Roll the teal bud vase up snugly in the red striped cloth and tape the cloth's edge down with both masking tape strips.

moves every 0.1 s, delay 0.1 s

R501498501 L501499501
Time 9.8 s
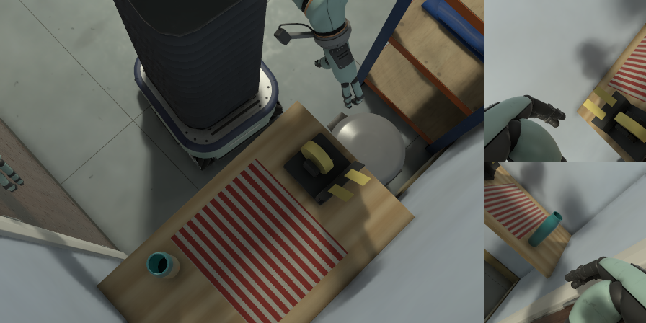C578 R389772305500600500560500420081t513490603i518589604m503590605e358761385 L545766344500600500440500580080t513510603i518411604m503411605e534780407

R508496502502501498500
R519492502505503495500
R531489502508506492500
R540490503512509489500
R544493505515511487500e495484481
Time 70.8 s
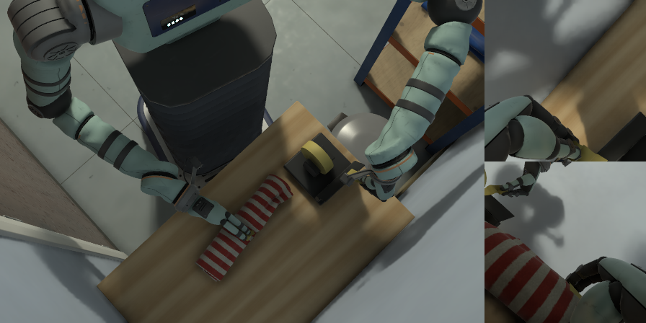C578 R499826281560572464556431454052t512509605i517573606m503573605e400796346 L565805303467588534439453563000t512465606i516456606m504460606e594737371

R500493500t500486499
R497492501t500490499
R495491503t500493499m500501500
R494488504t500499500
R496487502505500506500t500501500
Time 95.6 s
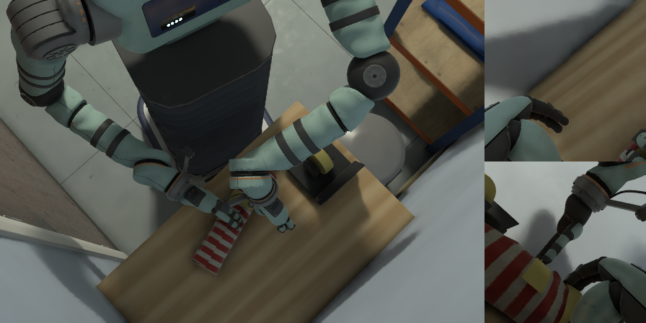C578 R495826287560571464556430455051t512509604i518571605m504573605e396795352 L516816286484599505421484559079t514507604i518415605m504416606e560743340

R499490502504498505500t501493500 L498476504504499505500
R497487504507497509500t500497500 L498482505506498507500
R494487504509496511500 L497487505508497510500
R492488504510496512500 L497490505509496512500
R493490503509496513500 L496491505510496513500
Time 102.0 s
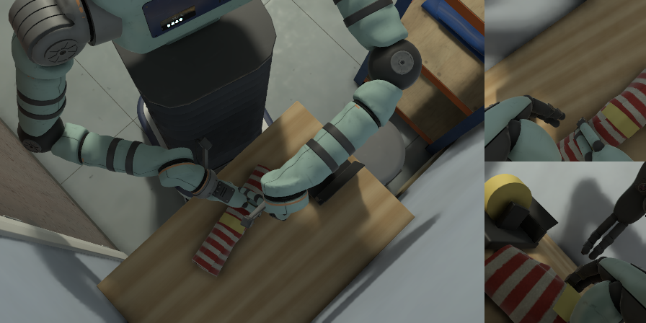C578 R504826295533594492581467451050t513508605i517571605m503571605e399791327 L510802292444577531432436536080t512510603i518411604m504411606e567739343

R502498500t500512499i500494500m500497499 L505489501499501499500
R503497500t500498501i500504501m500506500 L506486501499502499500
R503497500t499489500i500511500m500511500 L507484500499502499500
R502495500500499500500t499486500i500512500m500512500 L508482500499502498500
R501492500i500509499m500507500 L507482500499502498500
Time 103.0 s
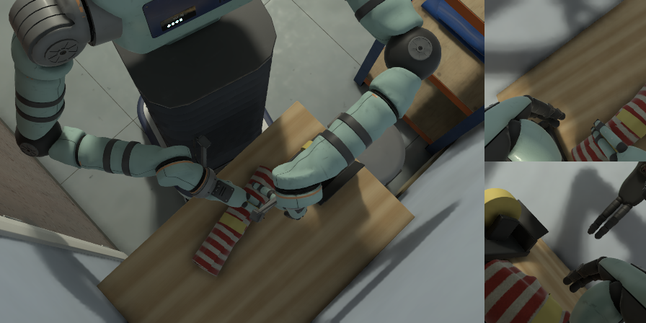C578 R502816294533594492580467450076t512495605i518584605m503583606e397789325 L517788291450581531432441543080t512510603i518411604m504411606e572728344

R472468504500507500500 L500497501
R468468504500509500500
R469470503500509501500
R481482502500506501500i500501500
R494493502
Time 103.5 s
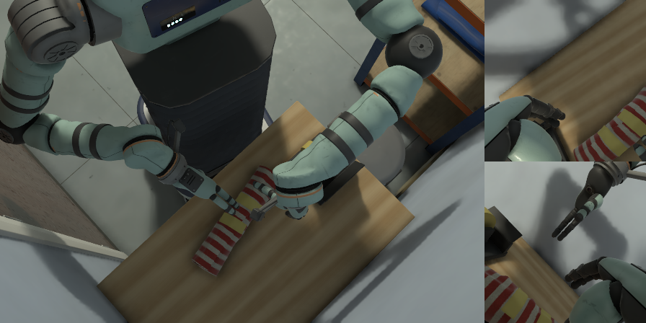C578 R487801296531594488573468440081t512490603i518589604m503589606e387787331 L517787291451581531432441543080t512510603i518411604m504411606e572728344

R500498501
hold
hold
hold
L500498502
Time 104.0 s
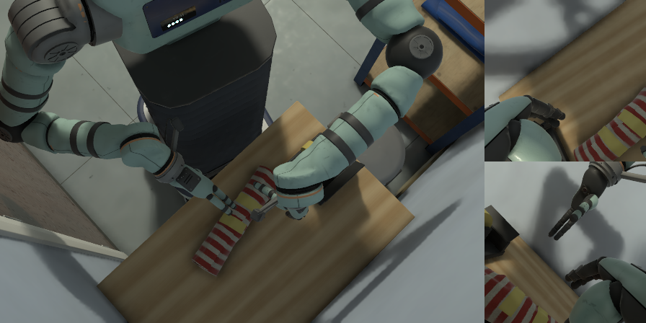C578 R487801295531594487573468439081t512490603i518589604m503589606e387787331 L517788291451581532432441543080t512510603i518411604m504411606e572728344

hold
hold
hold
hold
hold
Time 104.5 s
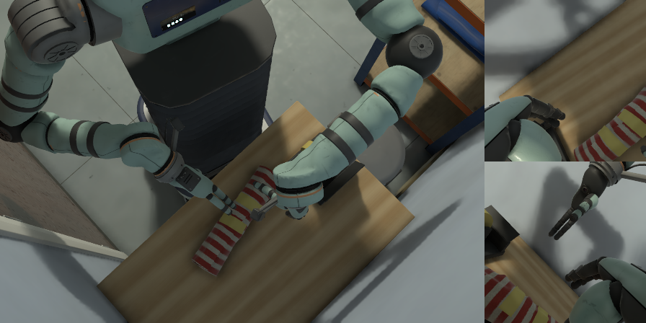C578 R487801296531594487573468439081t512490603i518589604m503589606e387787331 L517787291451581532432441543080t512510603i518411604m504411606e572728344

hold
hold
hold
hold
hold
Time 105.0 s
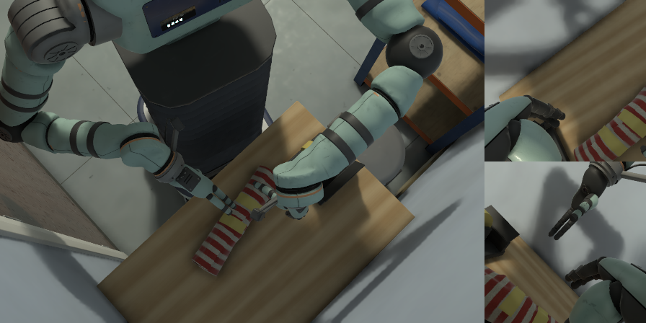C578 R487801296531594487573468439081t512490603i518589604m503589606e387787331 L517787291451581532432441543080t512510603i518411604m504411606e572728344

done
